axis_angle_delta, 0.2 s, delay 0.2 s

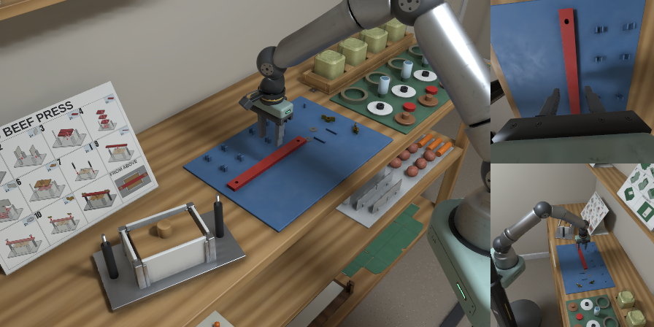R 453 -398 99, 0 0 -100, 64 -77 0, 48. Base. Camera 624 676 892, -7 -77 -63, -99 10 -1

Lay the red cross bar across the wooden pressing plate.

position: 0.3 0.2 -4.3
base: 0.0 0.0 0.0
